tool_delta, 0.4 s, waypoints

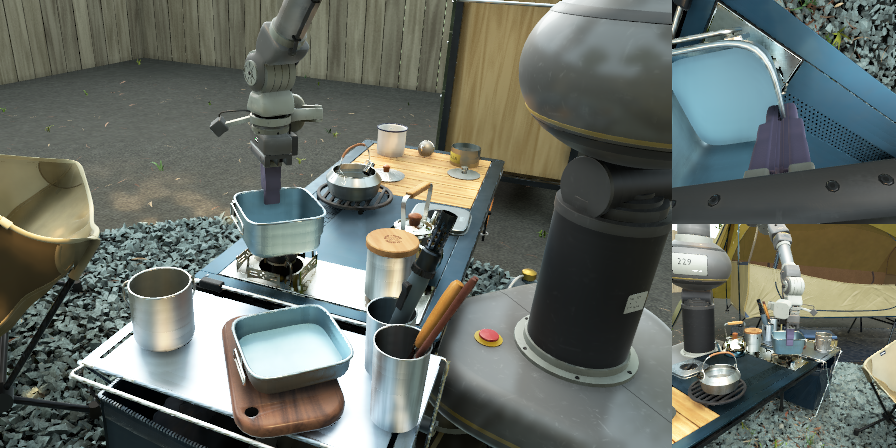R -102 390 942, 0 100 0, -38 0 92, 3. Camera 832, 2 42 91, 100 -4 0

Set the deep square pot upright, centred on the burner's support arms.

R500500514500500500497
